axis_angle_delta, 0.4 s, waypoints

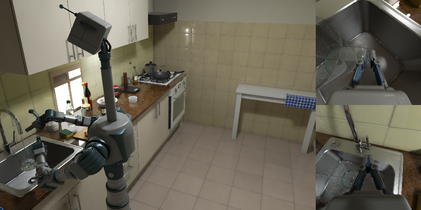R 709 -283 1049, 84 4 -54, 4 -100 -1, 0. L 597 -220 891, 39 -63 -67, -87 -49 -5, 8. Base. Camera -389 1122 1892, 12 -91 -40, -99 -12 0

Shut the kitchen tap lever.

right position: 2.0 0.5 -0.9; rotation: -0.18 0.06 -0.98 2.1; gripper: 0.0
left position: 0.0 0.1 0.1; rotation: 0.46 -0.89 -0.01 0.6; gripper: 0.0
base: 0.0 0.0 0.0
